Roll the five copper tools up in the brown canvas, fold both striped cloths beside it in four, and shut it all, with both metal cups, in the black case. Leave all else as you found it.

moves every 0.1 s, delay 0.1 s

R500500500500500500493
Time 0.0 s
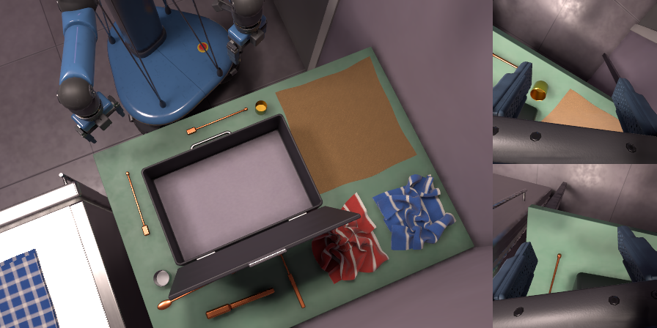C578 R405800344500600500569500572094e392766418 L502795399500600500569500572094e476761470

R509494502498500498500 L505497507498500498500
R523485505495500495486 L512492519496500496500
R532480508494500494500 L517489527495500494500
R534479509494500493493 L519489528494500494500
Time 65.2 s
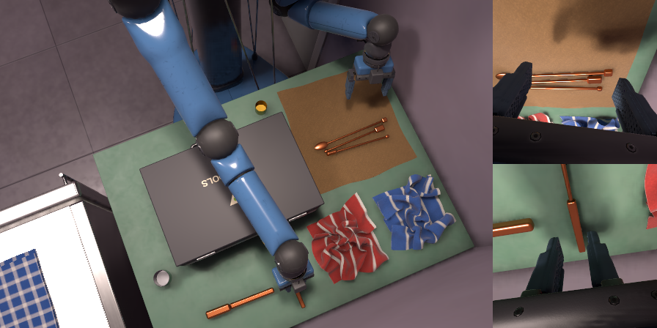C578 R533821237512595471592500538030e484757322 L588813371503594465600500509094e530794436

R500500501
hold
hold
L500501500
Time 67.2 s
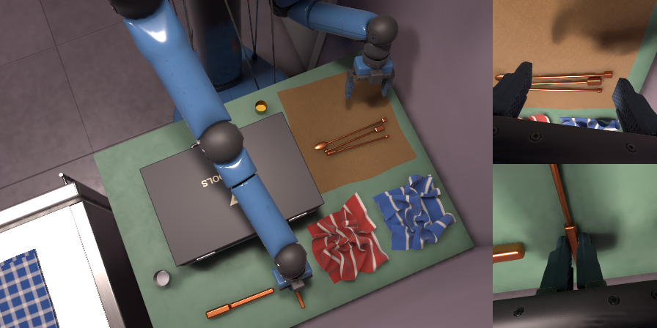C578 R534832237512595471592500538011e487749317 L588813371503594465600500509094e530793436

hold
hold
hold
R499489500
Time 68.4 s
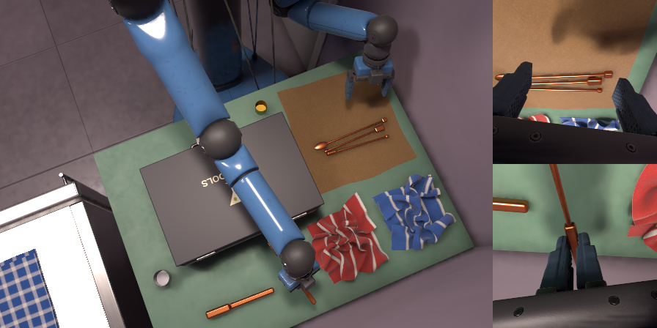C578 R536813239511596475577507563011e486754321 L588813371503594465600500509094e530794436

R504478504500487504500
R504477504500487504500
R505479505500487504500
R510484514500486503500
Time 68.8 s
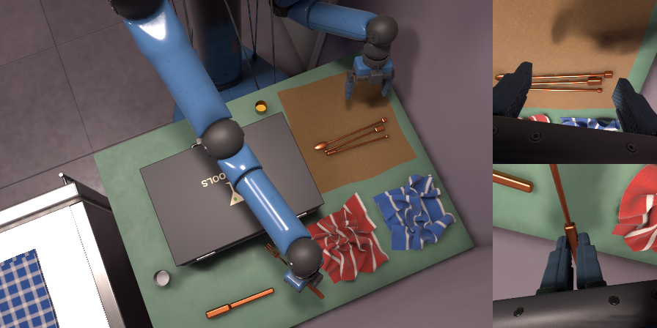C578 R538803241510597477563512577011e488752320 L588813371503594465600500509094e530793436

R515490523499485502500
R516492527498485501500
R516492527498484501500
R516492526498484501500
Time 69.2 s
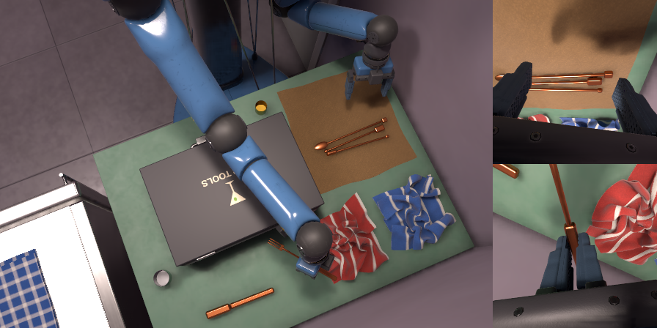C578 R545799252513597478542515589011e490759327 L588813371503594465600500509094e530794436

R517492527498485501500
R517493527498485502500
R517492527498484502500
R516492527499484501500
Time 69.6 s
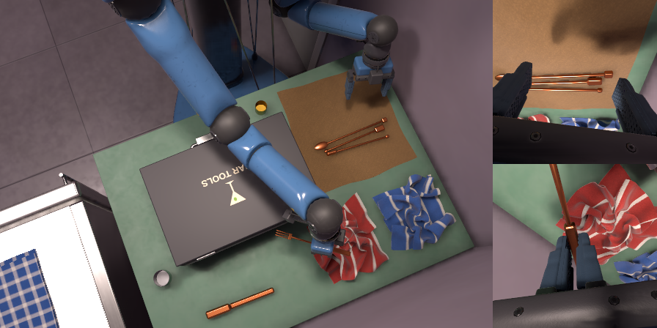C578 R553795264516596478519519596011e492763333 L588813371503594465600500509094e530793436

R516492527499485501500
R517492527498485502500
R516493527498484502500
R516492527498484501500
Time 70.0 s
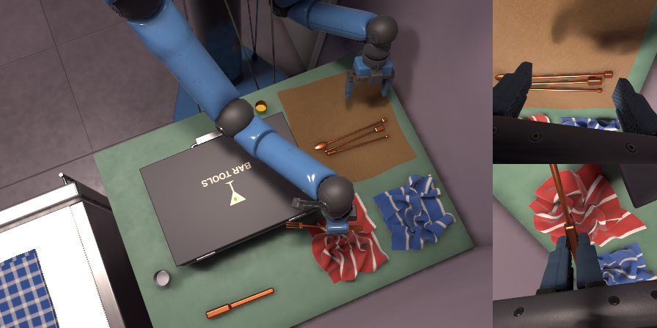C578 R560792276519596479495522597011e494765339 L588813371503594465600500509094e530793436

R517493528498485501500
R518499532499487500500
R518506537501489500500
R519509540501490499500
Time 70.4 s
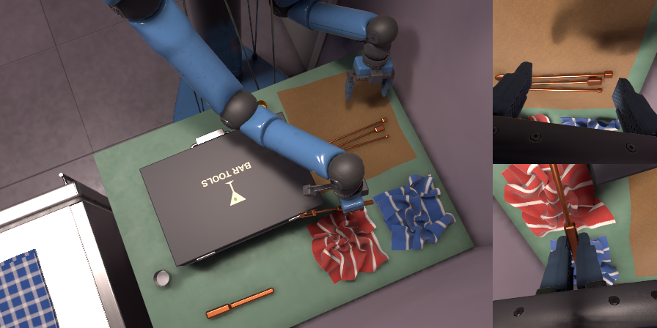C578 R568792291522596482475523594011e497768345 L588813371503594465600500509094e530794436

R519509541501490499500
R519510541501490499500
R519509541501490499500
R519509540501490499500
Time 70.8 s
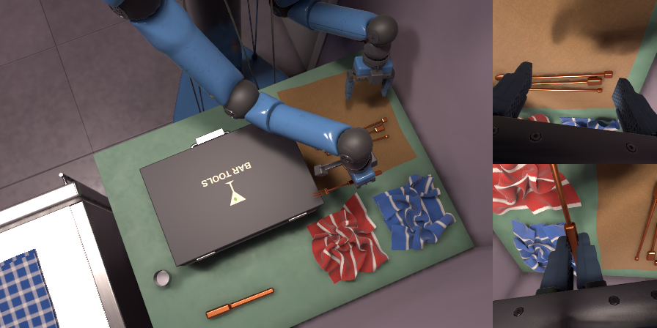C578 R577796309526596487461523589011e498771353 L588813371503594465600500509094e530793436

R519509540501490498500
R519509541501490498500
R518511539502491499500
R514519532505498500500
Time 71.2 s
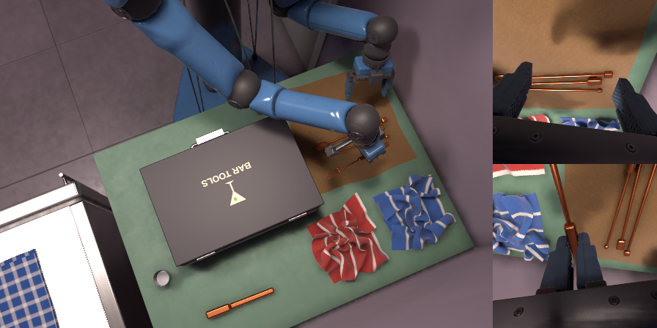C578 R585801327529595493448522583011e500773361 L588813371503594465600500509094e530793436

R509527525509506500500
R507530522511510500500
R506530521511511500500
R506531521510511500500
